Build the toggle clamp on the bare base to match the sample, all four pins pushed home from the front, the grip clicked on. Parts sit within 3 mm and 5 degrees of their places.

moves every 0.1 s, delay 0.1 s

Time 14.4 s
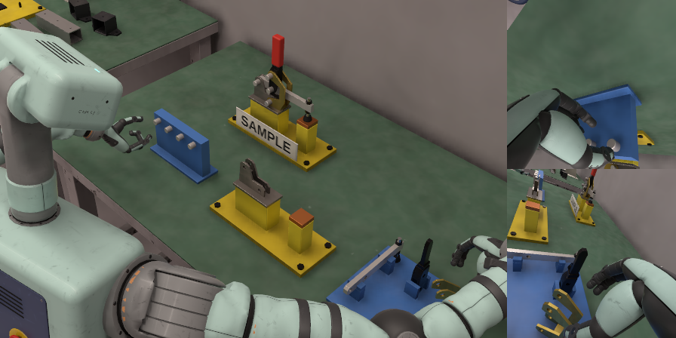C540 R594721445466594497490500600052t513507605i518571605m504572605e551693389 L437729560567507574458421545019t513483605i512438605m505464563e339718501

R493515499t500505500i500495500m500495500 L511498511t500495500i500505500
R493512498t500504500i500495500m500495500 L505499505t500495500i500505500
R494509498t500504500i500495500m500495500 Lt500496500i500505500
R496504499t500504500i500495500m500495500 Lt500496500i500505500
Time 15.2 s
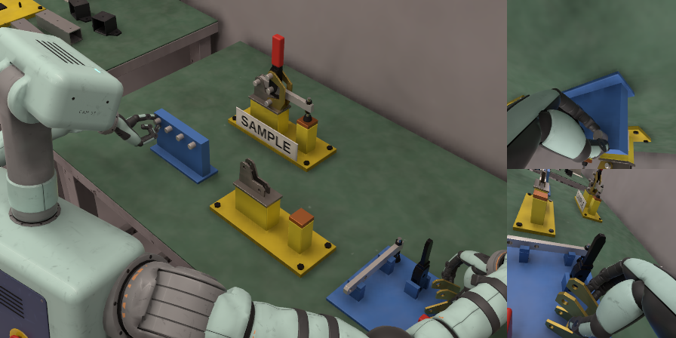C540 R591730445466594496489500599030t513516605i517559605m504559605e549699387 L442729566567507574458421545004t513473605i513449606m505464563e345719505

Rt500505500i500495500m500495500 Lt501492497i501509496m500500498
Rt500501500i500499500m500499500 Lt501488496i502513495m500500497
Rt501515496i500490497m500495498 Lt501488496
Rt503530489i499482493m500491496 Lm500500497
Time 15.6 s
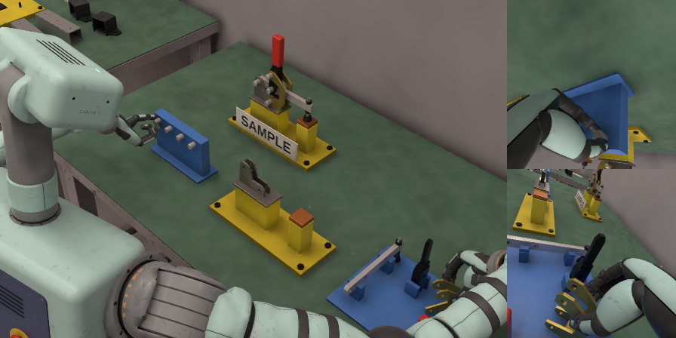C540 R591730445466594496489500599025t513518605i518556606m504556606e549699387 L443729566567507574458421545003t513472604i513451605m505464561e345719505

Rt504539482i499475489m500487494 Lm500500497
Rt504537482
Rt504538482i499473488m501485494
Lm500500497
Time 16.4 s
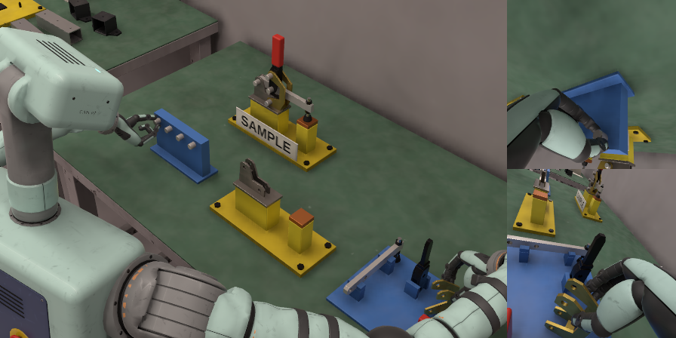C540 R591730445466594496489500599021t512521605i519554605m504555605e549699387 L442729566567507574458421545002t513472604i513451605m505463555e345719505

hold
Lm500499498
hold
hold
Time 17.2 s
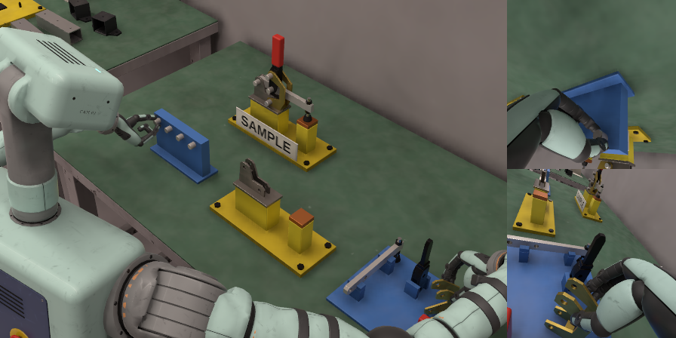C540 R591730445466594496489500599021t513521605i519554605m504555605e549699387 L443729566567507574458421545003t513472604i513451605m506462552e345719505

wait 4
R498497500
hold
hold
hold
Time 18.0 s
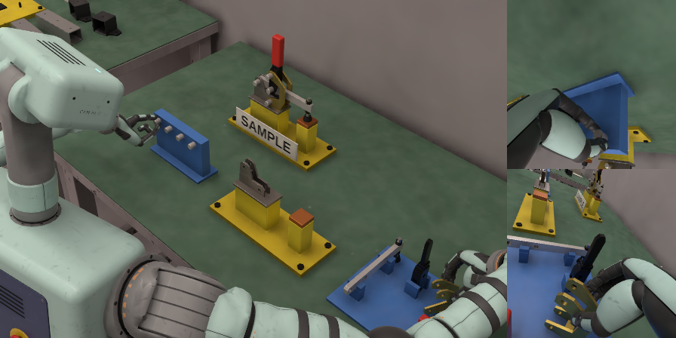C540 R591730445466594496489500599021t513521604i519554605m504555606e549699387 L443729566567507574458421545003t513472604i513451605m506462552e345719505

R498486499 L493498493
R498473499 L486498486
R498460499 L484498483
R498451500 L486498482499501499500
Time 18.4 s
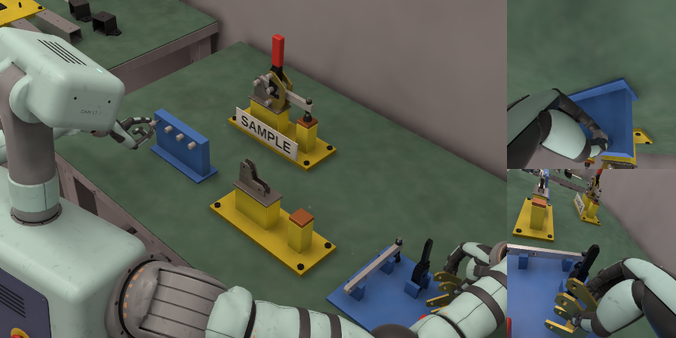C540 R591723445466594496489500599021t513521604i519554605m504555606e550697386 L439728562567507574458421545003t513472604i513451605m506462552e341718503

R494446503500502500500e505478502 L494498475497501496500
R488446508499505500500 L504499467495500494500e497513485
R477455517499510500500 L517498460493500493500e508521486
R465465526499513500500 L527497455491500491500e518526487
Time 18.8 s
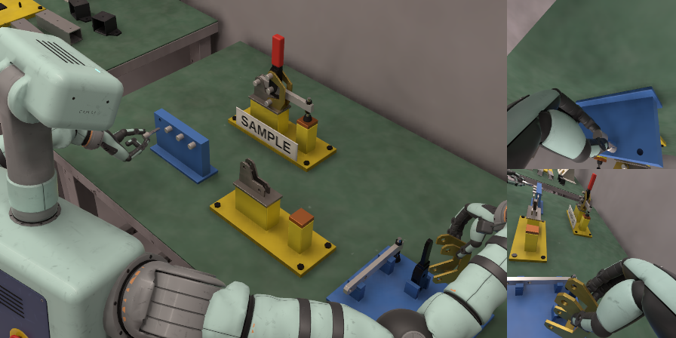C540 R587700448467594497495501600021t513521604i519554605m504555606e552687385 L439728549567507574454426549003t513472604i513451605m506462552e336720497

R458475531499514501500 L533497453491501490500e525529486
R455482534499515501500 L536498453491501490500e531530484
R454487535499515501500 L538498454490501490500e536530481
R453489536499514501500 L539497456490501490500e540529478
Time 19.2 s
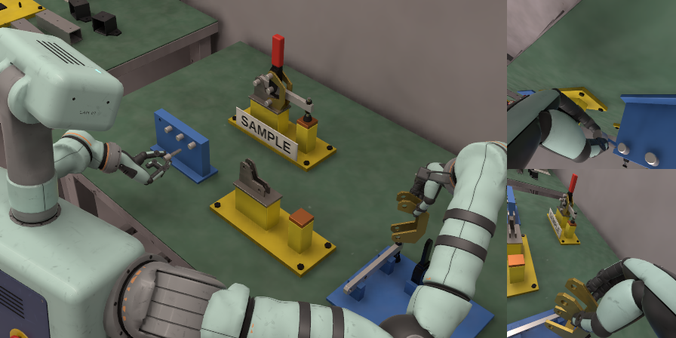C540 R572692460467594501514504599021t513521604i519554605m504555606e552686382 L452728532568507573445440558003t513472604i513451605m506462552e346733490

R453492536499514501500 L540497457491501490500e541526474
R453494536500514501500 L540497457491500490500e542523470
R453495536500514501500 L540497457491500490500e541519467
R452497536499514501500 L539498459491501491500e538513468
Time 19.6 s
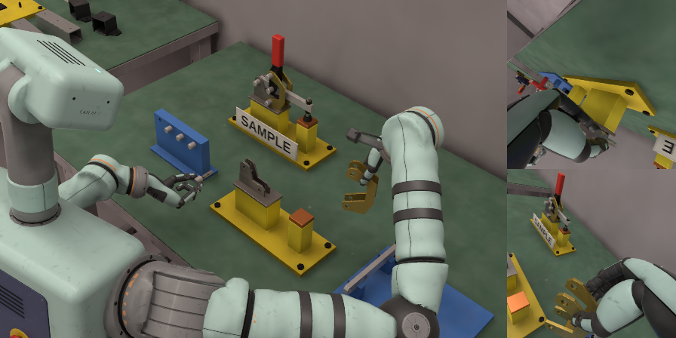C540 R551689476467594506535507594021t513521604i519554605m504555606e553684388 L471727513569507572437458565003t513472604i513451605m506462552e365745478

R452499536499515501500 L535498465492501492500e530506481
R452502536500515501500 L530498471493501493500e521501494
R453505536500514501500 L523498479495501494500e515499503
R455508535499513501500 L516499487496501496500e510498507
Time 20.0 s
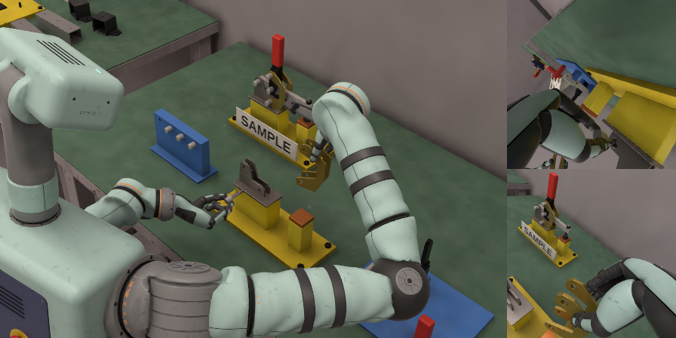C540 R529690494467594512557510582021t513521604i519554605m504555606e552680404 L488727496571507570433476570003t513472604i513451605m506462552e379749468

R461512529499512501500 L507499494e505498506
R469516522500511501500 L501499498e501499504
R480516514501507501500 Le500499503
R490514506500503501500
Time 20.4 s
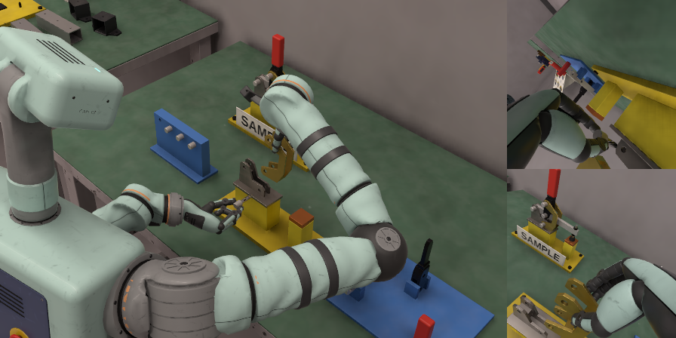C540 R514697506468594515570512571021t513521604i519554605m504555606e547680420 L492727494571507570433479571003t513472604i513451605m506462552e381748470

R496508502500501500500
hold
hold
R498498499
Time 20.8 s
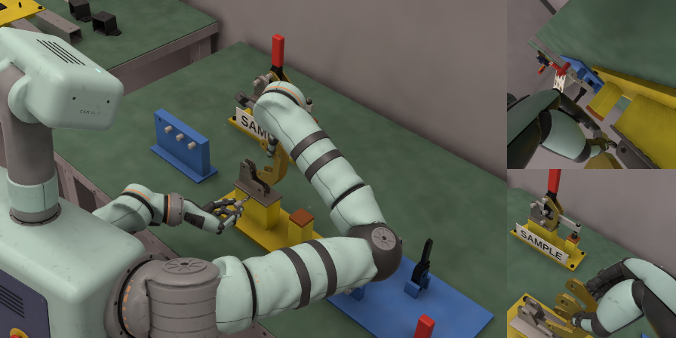C540 R513700507468594516571512569021t513521604i519554605m504555606e545682422 L492727494571507570433479571003t513472604i513451605m506462552e381748470

R498499499500501500500
R498503498499502500500 Lt502488496
R498506496498503500500
R499505497
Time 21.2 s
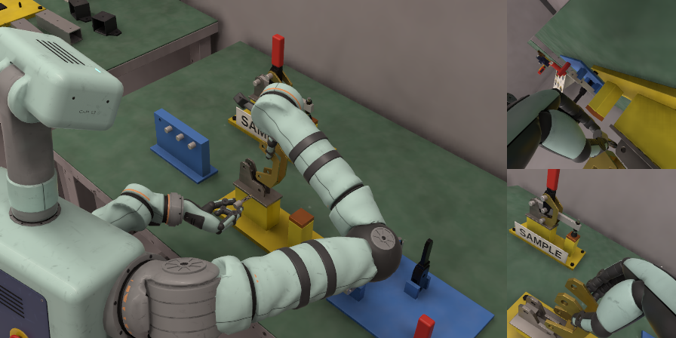C540 R512702506469594516572513568021t513521604i519554605m504555606e545682422 L492727494572507570433479571003t513472604i513451605m506462552e381748470

R499501498500501500500
R498499498
R497499498
hold
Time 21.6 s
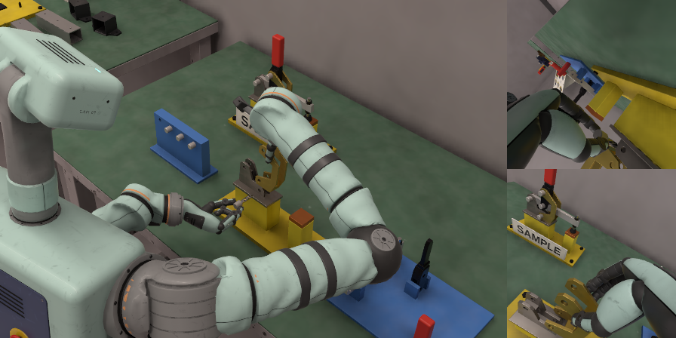C540 R512703506469594516573513567021t513521604i519554605m504555606e545683422 L492727494572507570433479571003t513472604i513450605m506462552e381748470

R498498498
R498498498
R498499498
R497499498501500498500
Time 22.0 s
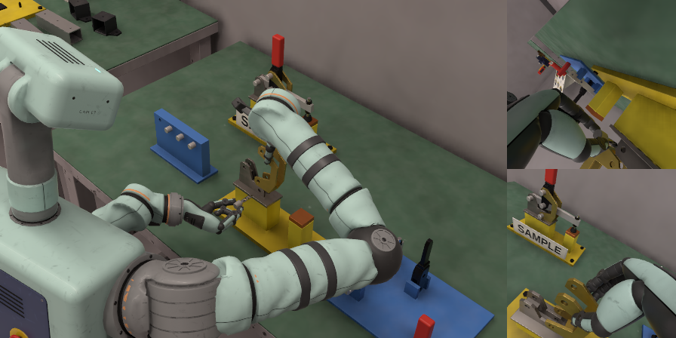C540 R512704505469594516573513567021t513521604i519554605m504555606e545683422 L492727494572507570433479571003t513472604i513450605m506462552e381748470

R496499497503500497500
R496501496504500496500
R496502496504500496500
R496505497503500496500
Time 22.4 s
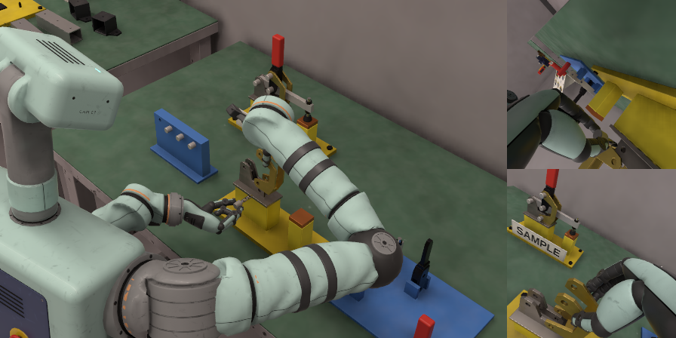C540 R511704505473594520574507567021t513521604i519554605m504555606e546684421 L492727494572507570433479571003t513472604i513450605m506462552e381748470

R497507498503500497500e498512499
R498506498
R499505498
R499503499
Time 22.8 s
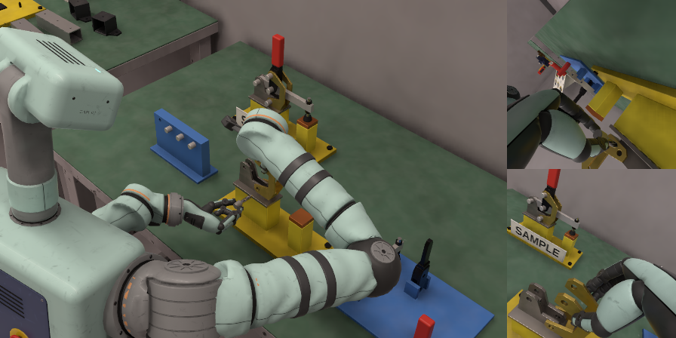C540 R510708504477594524574502567021t513521604i519554605m504555606e545688420 L492727494572507570433479571003t513472604i513450605m506462552e381748470

R498501500
R498500500
hold
R499498499
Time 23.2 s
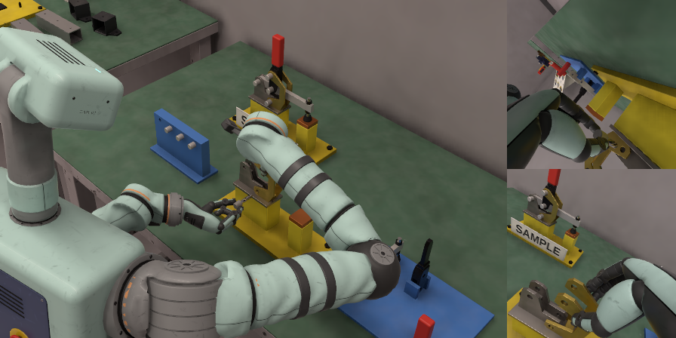C540 R510710504477594524574502567021t513521604i519554605m504555606e545689420 L492727494572507570433479571003t513472604i513450605m506462552e381748470

hold
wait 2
L504498503499499500500e503497512
R499497498 L508498507e506493522
L508498508499500501500e506493521
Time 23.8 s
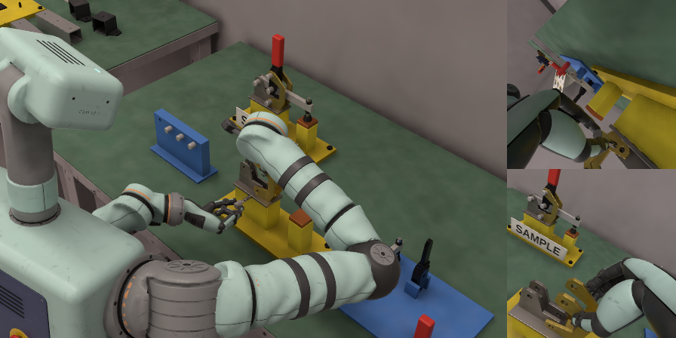C540 R510710504477594524574502567021t513521604i519554605m504555606e545689420 L493727494571507570432479571003t513472604i513450605m506462552e382748472

L506498507e505494517
R499498499 L505498506e504494515
L506498506e504494514
L507498507
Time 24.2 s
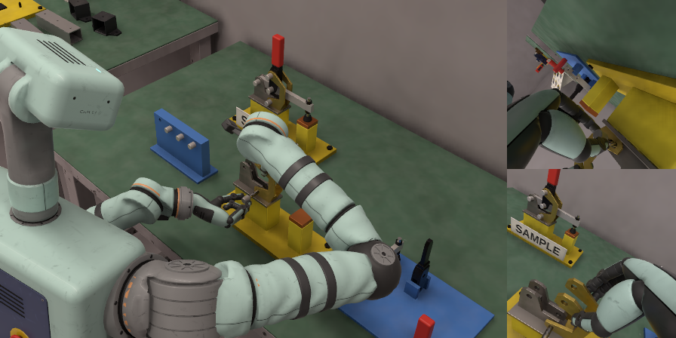C540 R510710504477594524574502567021t513521604i519554605m504555606e545689419 L496727498571509570433479571003t513472604i513450605m506462552e384745479

L508498508
L508498508
L507499507t500489497
L503498503
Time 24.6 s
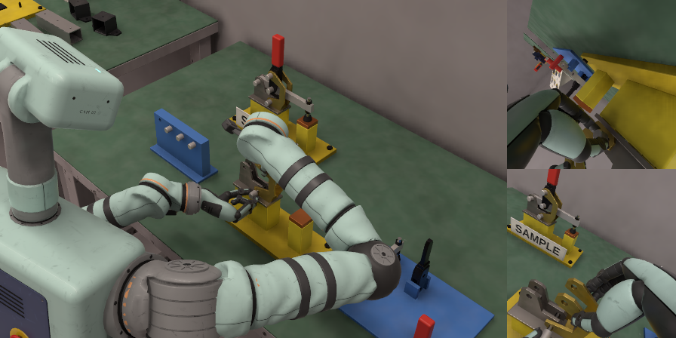C540 R510710504477594524574502567021t513521604i519554605m504555606e545689419 L500727502571509570433479571003t514472604i513450605m506462552e387743483

hold
hold
R500498499
hold
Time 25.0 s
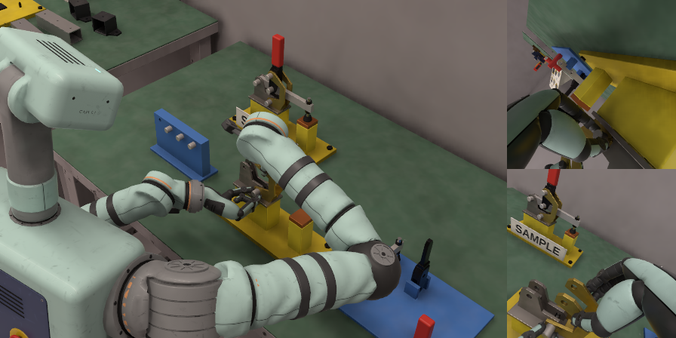C540 R510709504477594524574502567021t513521604i519554605m504555606e545689419 L501727503571509570433479571003t513472604i513451605m506462552e388742484

R499498499500500499500t505530488i498480492m500489496 Lt500491497i501509497
Rt502511498i499493498m500496499 Lt500497499i500503499
Rt500499500i500501500m500501500 Lt500501500i500499500
Rt499499500i499501500m500501500 Lt500501500i500499500
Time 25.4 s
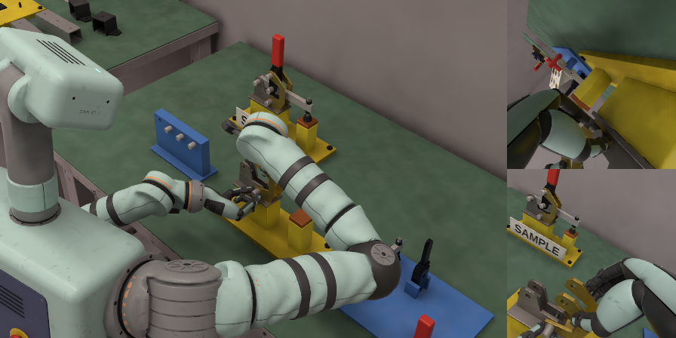C540 R510710504477595524574501567022t513520605i520554606m505556606e545689419 L501727503571509570433479571003t513472604i513450605m506462552e388742484

Rt499499500i500502500m500502500 Lt500502500i500498500
R499498499t500499500i500502500m500502500 L499499499t500502500i500498500
Rt500496499i500505499m500505499 Lt500506500i500494500m500500501
Rt500492499i499510499m499510499 Lt500509500i500490500m500500502
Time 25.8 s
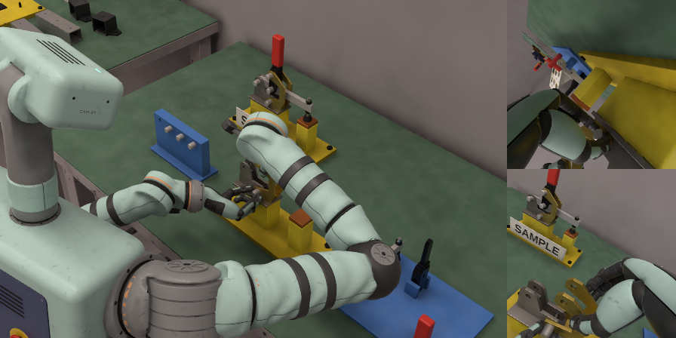C540 R510709504477595524574501567027t513518605i519557606m505558606e546689419 L501727503571509570433479571007t513474605i513448605m506462552e388742484

R499496499t500494500i499508500m499507500 L497498498m500501506
R502487496t500497500m499505500 L491498493m500500505
R505478493500499500500 L484498489t500502500m500500505
R511479490499493499500i499500500 L476499497503500502500m500500505
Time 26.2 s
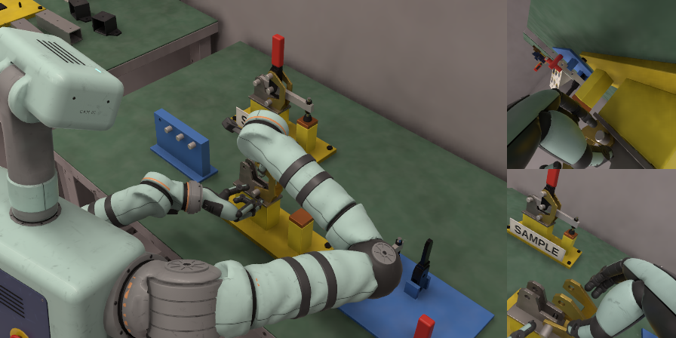C540 R511707503477594524574501567042t513512604i518566605m504566606e546687419 L499727501571509570433479571019t513483605i513439605m506463557e386743483

R518485487498486498500 L468499511506500506500
R525495484498480497500 L462500526509500509500e466487526
R529505483497475495500 L459501537511500510500e461480532
R531509482497473494500 L458500543511500511500e458473535
